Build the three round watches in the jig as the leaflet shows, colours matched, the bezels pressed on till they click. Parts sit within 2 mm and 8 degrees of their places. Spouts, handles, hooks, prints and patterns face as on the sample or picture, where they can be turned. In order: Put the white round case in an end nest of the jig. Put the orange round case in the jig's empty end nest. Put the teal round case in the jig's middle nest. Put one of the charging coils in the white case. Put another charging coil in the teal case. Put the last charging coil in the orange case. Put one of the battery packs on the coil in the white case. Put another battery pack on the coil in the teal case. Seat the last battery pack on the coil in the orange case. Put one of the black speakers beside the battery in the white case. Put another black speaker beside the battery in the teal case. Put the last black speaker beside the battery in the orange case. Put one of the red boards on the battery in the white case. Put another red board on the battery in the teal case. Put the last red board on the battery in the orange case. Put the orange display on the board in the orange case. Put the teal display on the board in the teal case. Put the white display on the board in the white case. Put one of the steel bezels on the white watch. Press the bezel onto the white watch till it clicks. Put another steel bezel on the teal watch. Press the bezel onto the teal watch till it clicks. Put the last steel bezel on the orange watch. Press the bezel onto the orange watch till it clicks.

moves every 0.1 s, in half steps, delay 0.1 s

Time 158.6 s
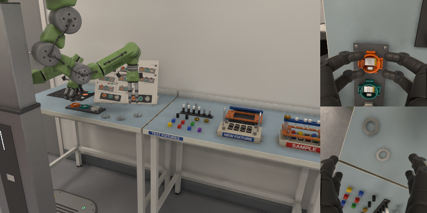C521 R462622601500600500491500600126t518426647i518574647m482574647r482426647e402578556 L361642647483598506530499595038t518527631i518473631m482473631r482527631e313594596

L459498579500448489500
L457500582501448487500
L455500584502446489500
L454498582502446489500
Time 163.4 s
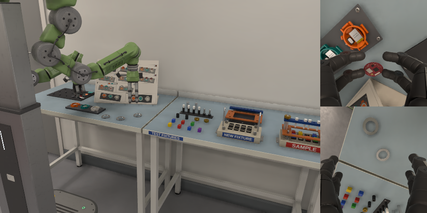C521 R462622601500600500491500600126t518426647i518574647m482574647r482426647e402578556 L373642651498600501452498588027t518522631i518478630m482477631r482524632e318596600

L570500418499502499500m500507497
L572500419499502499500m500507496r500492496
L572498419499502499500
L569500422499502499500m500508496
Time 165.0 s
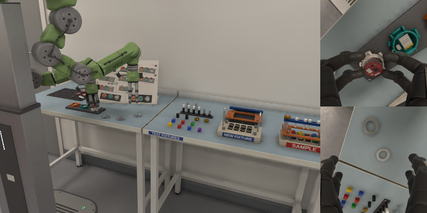C521 R462622601500600500491500600126t518426647i518574647m482574647r482426647e402578556 L397647626501600502454498589027t518522631i518478630m482476631r482523631e326596597

L496504499507502487500m500513495
L496510499505502488500
L499514499r500488494
L499510499501500496500m500513494
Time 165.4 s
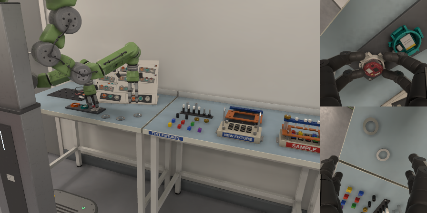C521 R462622601500600500491500600126t518426647i518574647m482574647r482426647e402578556 L397649626509599506456498590027t518522631i518478630m482476631r482523631e320599594

Lm500514494
Lr500487494
hold
Lm500515493
hold
L497500500r500486494
hold
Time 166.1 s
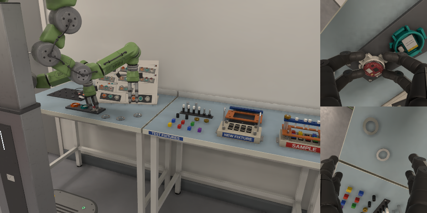C521 R462622601500600500491500600126t518426647i518574647m482574647r482426647e402578556 L397650626510599506456499590027t518522631i518478630m482476631r482523631e320599594

Lm500516492r500486493
hold
Lr500485493
Lt500503500i500497500m500513493r500488494
Lt500508500i500492500m500507493r500494494
Lm500506493r500495494
Lm500505495r500496495
Lm500504497r500496497
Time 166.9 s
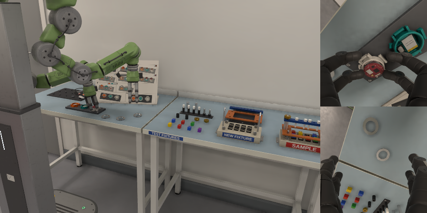C521 R462622601500600500491500600126t518426647i518574647m482574647r482426647e402578556 L397650626510599506456499590043t518530631i518471631m482477627r482525628e320599594

Lm500502498r500497498
Lm500501499r500498499
Lm500499500r500499499
Lm500499501r500501500
Lm500498502r500501501
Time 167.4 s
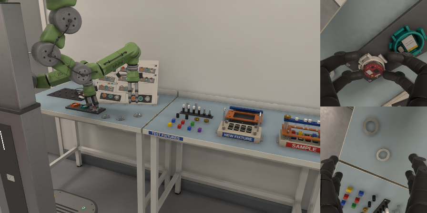C521 R462622601500600500491500600126t518426647i518574647m482574647r482426647e402578556 L397650626510599506456499590043t518530631i518470631m482476627r482524628e320599594

Lm500497502r500503502
Lm500496502r500504502
Lm500496502r500504502
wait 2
L494472503t500499500
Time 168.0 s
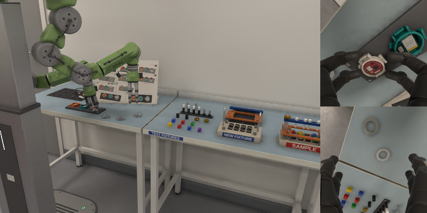C521 R462622601500600500491500600126t518426647i518574647m482574647r482426647e402578556 L397650626510599506456499590043t518530631i518470631m482471631r482529630e320599594

L488450510500498500500
L469454534499490501500
L448476556499480504500
L435490573497474506500
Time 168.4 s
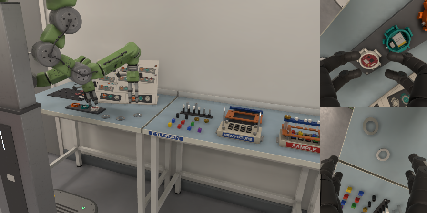C521 R462622601500600500491500600126t518426647i518574647m482574647r482426647e402578556 L393642630509599506452499588042t518529631i518470631m482471631r482529630e319598595

L431496581497472503500
L428500583497472503500
L433498585499472504500
L440498589497474506500
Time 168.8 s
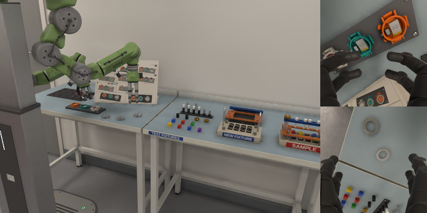C521 R462622601500600500491500600126t518426647i518574647m482574647r482426647e402578556 L380641645506600505437500578042t518529631i518470631m482471631r482529630e316598597

L446498594499476504500
L451500597497478503500
L457498599497478503500
L462498603497478503500
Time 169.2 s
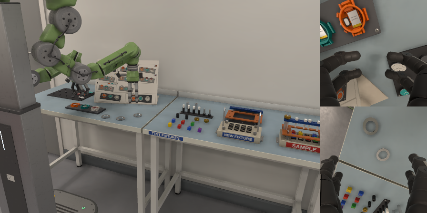C521 R462622601500600500491500600126t518426647i518574647m482574647r482426647e402578556 L368641664503600503425500566042t518529631i518470631m482471631r482529630e318596605

L464498603500480503500
L466498602500480503500
L466498599499480501500
L466500599499478501500
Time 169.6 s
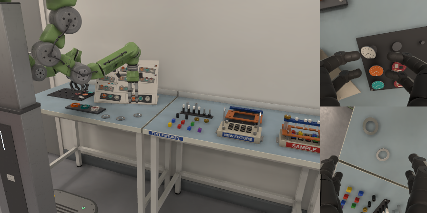C521 R462622601500600500491500600126t518426647i518574647m482574647r482426647e402578555 L360641686501600501415500553042t518529631i518470631m482471631r482529630e322592619

L468506590499480501500
L480522560501488501500
L490534526
L496526504
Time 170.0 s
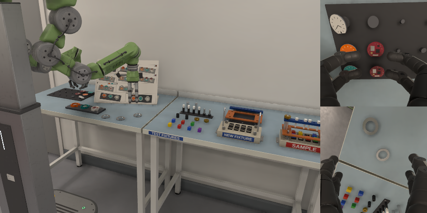C521 R462622601500600500491500600126t518426647i518574647m482574647r482426647e402578555 L354644704500600499409500542042t518529631i518470631m482471631r482529630e323585633

hold
L501500496
hold
L500502497
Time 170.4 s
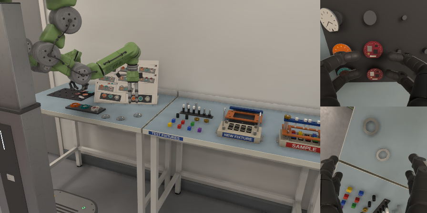C521 R462622601500600500491500600126t518426647i518574647m482574647r482426647e402578555 L354647705500600500409500542042t518529631i518470631m482471631r482529630e323585634

L501512499500498500500
L503522497
L500524497
L500520497
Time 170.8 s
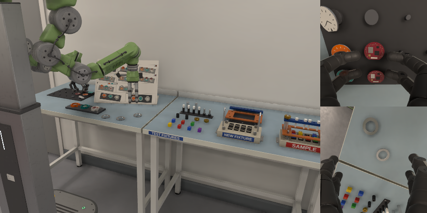C521 R462622601500600500491500600126t518426647i518574647m482574647r482426647e402578555 L354651704499600500409499541042t518529631i518470631m482471631r482529630e324585634

hold
L499502499
hold
hold
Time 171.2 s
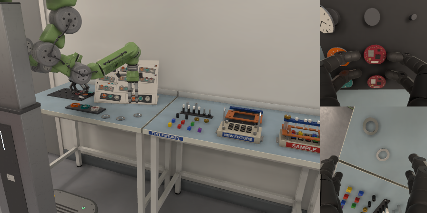C521 R462622601500600500491500600126t518426647i518574647m482574647r482426647e402578555 L354653704500600500409500541042t518529631i518470630m482471631r482529630e323585634

Lt500497500i500503500m500503500r500497500
Lt500495500i500505500m500505500r500495500
Lm500505500
Lt500497500i500505500m500505500r500495500
Lt500502500i500501500m500501500r500499500
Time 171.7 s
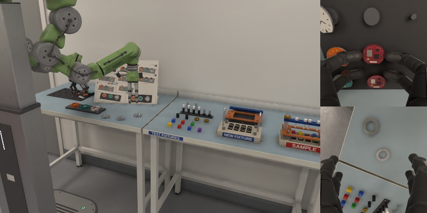C521 R462622601500600500491500600126t518426647i518574647m482574647r482426647e402578555 L354653704500600500409500541035t518525631i518474631m482474631r482526630e323585634

Lt500500499i500504499m500503499r500497499
Lt500499498i500505498m500504498r500497498
Lt500496498i500506498m500506498r500495498
Lt500496499i500506499r500495499
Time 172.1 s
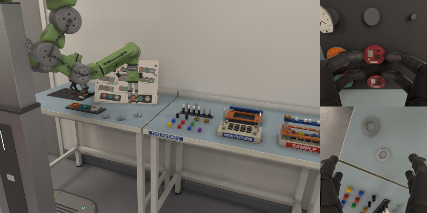C521 R462622601500600500491500600126t518426647i518574647m482574647r482426647e402578555 L354653704500600500409500541032t518525630i518477630m482480629r482521629e324585634

Lt500496499m500503499
Lt500495499m500502500
L499496499
L500476497t500496499
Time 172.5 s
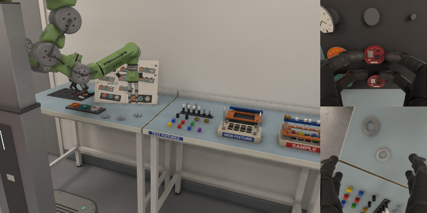C521 R462622601500600500491500600126t518426647i518574647m482574647r482426647e402578555 L354652704500600500409500541031t518524631i518477631m482483629r482517628e324585634

L501454490i500506498
L507446463
L513454433t500498499i500504499m500498501r500501501
L519474411i500503499r500502501
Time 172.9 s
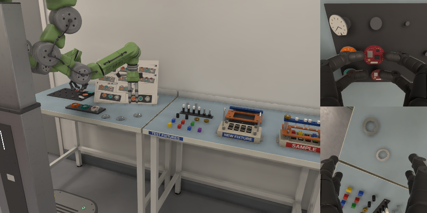C521 R462622601500600500491500600126t518426647i518574647m482574647r482426647e402578555 L356643698500600501409500541031t518524631i518477631m482483629r482518629e323588628

L522490400t500499499m500497501r500503501
L521500397i500502499
L523500399m500498501
L527500400r500501501
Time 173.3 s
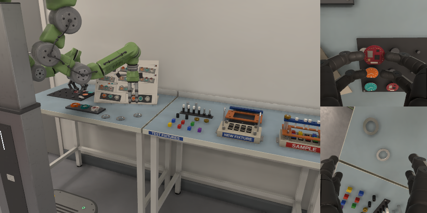C521 R462622601500600500491500600126t518426647i518574647m482574647r482426647e402578555 L361642677500600501409499541031t518525631i518477631m482480630r482520629e320594613

L533500400497500500500t500499500r500501501
L539502402i500501499m500499500
L545500408
L552500412497500500500t500498499i500502499m500500499r500500499
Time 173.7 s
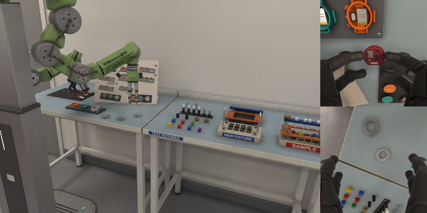C521 R462622601500600500491500600126t518426647i518574647m482574647r482426647e402578556 L368642660500600501409499541031t518525631i518477631m482479630r482521630e318596605

L559500416i500503499m500502499r500499499
L561502420499498501500t500497499i500504499m500503499r500498499
L558506426t500496499i500506498m500504499r500496499
L538520450
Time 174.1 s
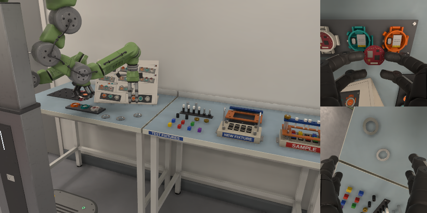C521 R462622601500600500491500600126t518426647i518574647m482574647r482426647e402578556 L381642643498600500408498540031t518524631i518477631m482481629r482520629e320597600

L517530475m500501500
L504524493t500497498i500504498m500499500r500501500
Lt500498499i500503499m500498501r500502501
Lm500497501r500503501
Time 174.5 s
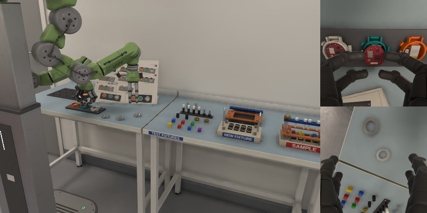C521 R462622601500600500491500600126t518426647i518574647m482574647r482426647e402578556 L385647638498600500408499540031t518524631i518477631m482482629r482518629e321598598

Lt500499499i500502499
Lm500498500r500502500
L497500500493502502500
L496502499489502503500t500499500i500501500
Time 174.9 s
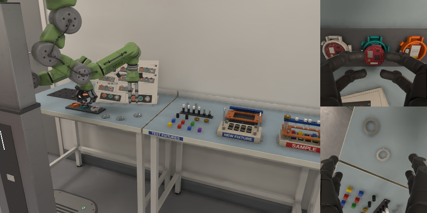C521 R462622601500600500491500600126t518426647i518574647m482574647r482426647e402578556 L385647638499600499408499540031t518525631i518477631m482480630r482520630e321598598

L497502500487500505500i500502499
L497502500486500506500t500498499i500503499m500501500r500499500
L497502500485500505500t500497498i500504498m500502499r500498499
L497504500486500503500i500505498m500503499r500497499
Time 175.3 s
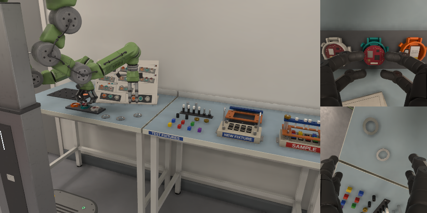C521 R462622601500600500491500600126t518426647i518574647m482574647r482426647e402578556 L384648638494599488409500541031t518525631i518477631m482480630r482520629e325596602

L497508500492500503500
L496512499496500502500t500497499
L497510497
Lt500498499i500504498m500499500r500501500
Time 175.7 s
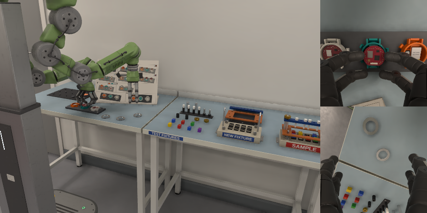C521 R462622601500600500491500600126t518426647i518574647m482574647r482426647e402578556 L384650638493598483409500541031t518524630i518477631m482482629r482518629e326596604

Li500503499m500498501r500502501
hold
Lt500499500i500502500
Li500501500m500501500r500499500
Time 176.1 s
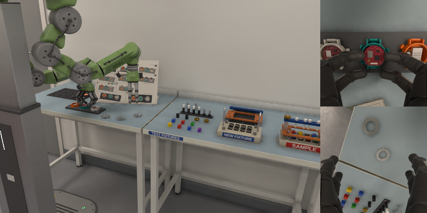C521 R462622601500600500491500600126t518426647i518574647m482574647r482426647e402578556 L384650638493598483409501541031t518524630i518477631m482481630r482519630e326596603

Lt500501500i500499500m500501499r500499499
Lt500502500m500499499r500501499
Lt500503500i500497500
Lt500506500i500493500m500491501r500509501
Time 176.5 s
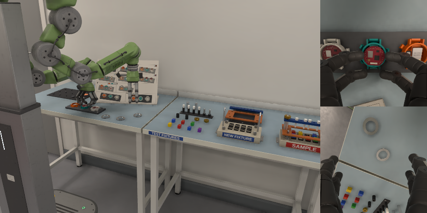C521 R462622601500600500491500600126t518426647i518574647m482574647r482426647e402578556 L384650638493598483409501541034t518526631i518476631m482481629r482520629e326596603

Lt500504500i500494500m500490502r500510502
hold
hold
Lm500498500
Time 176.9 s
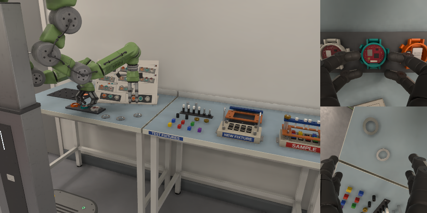C521 R462622601500600500491500600126t518426647i518574647m482574647r482426647e402578556 L384650638493598483409501541044t518530631i518470631m482471631r482529631e326596603

Lr500501500
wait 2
L495472506t500499500i500501500
L488448516501502499500m500501500
L475454545507506495500r500499500
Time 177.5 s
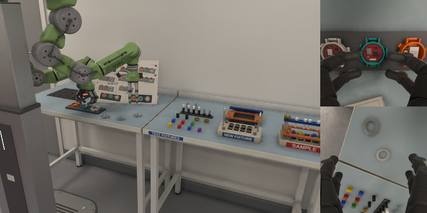C521 R462622601500600500491500600126t518426647i518574647m482574647r482426647e402578556 L384646639494598484409501541043t518530631i518470631m482470630r482530631e326595604

L458476572512512492500
L448490591515514492500
L449496600515516492500
L453500604517514494500
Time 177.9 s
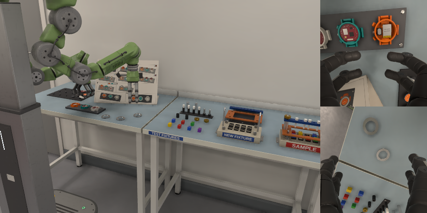C521 R462622601500600500491500600126t518426647i518574647m482574647r482426647e402578556 L375641654497600492413502548042t518529631i518471631m482471630r482529631e323595606

L459500604517514491500
L466500605515512492500
L470500609514512491500
L476498609512510492500
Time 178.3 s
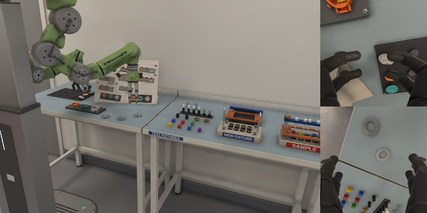C521 R462622601500600500491500600126t518426647i518574647m482574647r482426647e402578556 L367642676503600502418501557042t518529631i518471631m482471630r482529631e322594612

L480498610512510492500
L485498611512510492500
L485500611511510491500
L483500610511510491500
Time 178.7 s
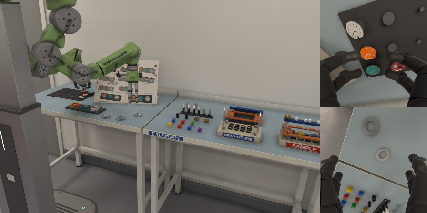C521 R462622601500600500491500600126t518426647i518574647m482574647r482426647e402578555 L363642700509599509422501563042t518529631i518471631m482471630r482529631e323590624

L484502603514508491500
L489516571511506494500
L494530536
L499524510
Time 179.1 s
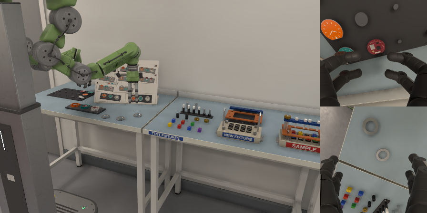C521 R462622601500600500491500600126t518426647i518574647m482574647r482426647e402578555 L360645718514598515426500567042t518529631i518471631m482471630r482529631e323583636

hold
hold
hold
hold
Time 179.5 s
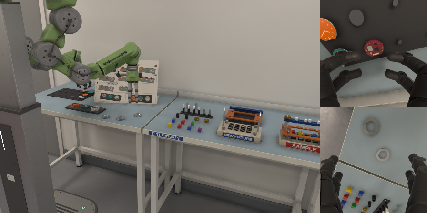C521 R462622601500600500491500600126t518426647i518574647m482574647r482426647e402578555 L360647719514598515426500567042t518529631i518471631m482471630r482529631e323582637

hold
L500500500
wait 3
L500508497
L498518496
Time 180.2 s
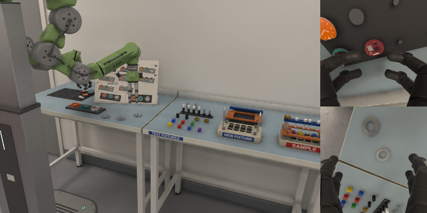C521 R462622601500600500491500600126t518426647i518574647m482574647r482426647e402578555 L361647719514598515426500567042t518529631i518471631m482471630r482529631e323582638

L498522496
L497518497
hold
hold
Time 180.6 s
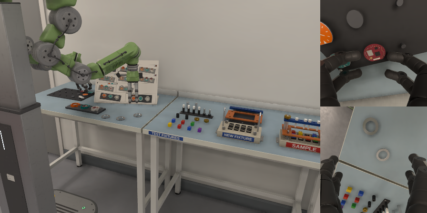C521 R462622601500600500491500600126t518426647i518574647m482574647r482426647e402578555 L361651719514598515426500567042t518529631i518471631m482471630r482529631e323582638

hold
hold
Lt500497500i500503500m500503500r500497500
Lt500495500i500505500m500505500r500495500
Lt500495500i500505500m500505500r500495500
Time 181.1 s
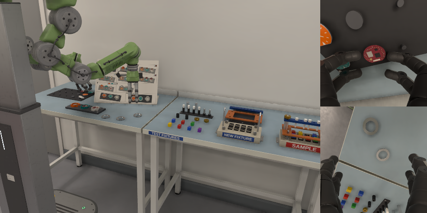C521 R462622601500600500491500600126t518426647i518574647m482574647r482426647e402578555 L361651719514598515426500567041t518529631i518471631m482472630r482528631e323582638

Li500505500m500505500r500495500
Lt500498500
Lt500502500i500502500m500501500r500499500
Lt500500499i500505498m500503499r500497499
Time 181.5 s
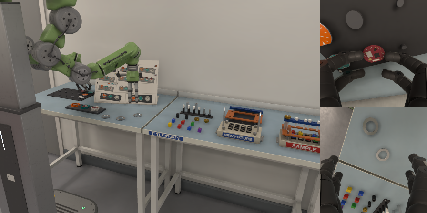C521 R462622601500600500491500600126t518426647i518574647m482574647r482426647e402578555 L361651719514598515426500567032t518525631i518476631m482478630r482522630e323582638

Lt500497498i500508496m500506497r500494497
Lt500497498i500506497
Lt500493498i500509497m500507498r500493498
Lt500492498i500510497m500505499r500495499
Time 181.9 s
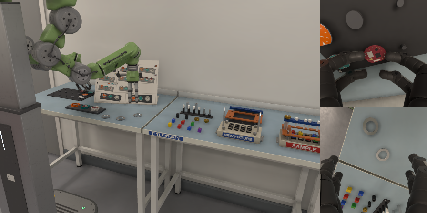C521 R462622601500600500491500600126t518426647i518574647m482574647r482426647e402578555 L361651719514598515426500567032t518526631i518478630m482483628r482517628e323582638

hold
Lt500494498i500508498m500500501r500500501
L500496497t500495498i500506498m500497502r500503502
L500472494t500496498i500505498m500496502r500504502
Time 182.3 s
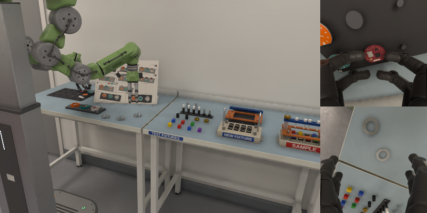C521 R462622601500600500491500600126t518426647i518574647m482574647r482426647e402578555 L360651719514598516426500567032t518525632i518478631m482487627r482513627e323582638

L501448484t500497498m500496501r500504501
L504450449i500504498m500497501r500503501
L506470411
L508486388499500501500t500498499m500498501r500502501
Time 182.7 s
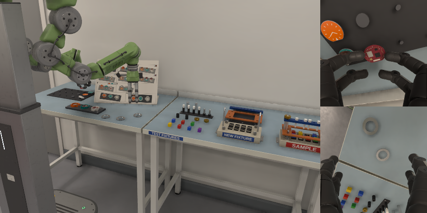C521 R462622601500600500491500600126t518426647i518574647m482574647r482426647e402578555 L361643712514598516426500567032t518525631i518477631m482482629r482518629e322588629

L510494384
L510500384i500503499
L511502385497500503500
L511502385
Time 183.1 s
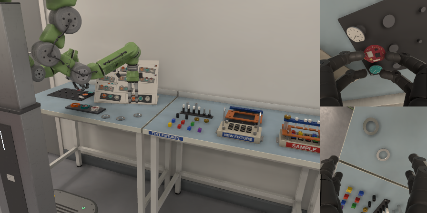C521 R462622601500600500491500600126t518426647i518574647m482574647r482426647e402578555 L364641691514598516426499567032t518525631i518477631m482481630r482519630e318594615

L508502385
L508500382499502501500
L510500384
L510500386499500501500m500499500
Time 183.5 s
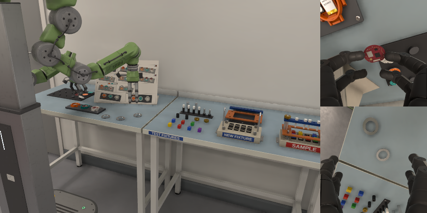C521 R462622601500600500491500600126t518426647i518574647m482574647r482426647e402578556 L366641664512598516426498568032t518525631i518477631m482481630r482519630e310599595

L509504394
L507518422
L503530456
L499524480497500500500
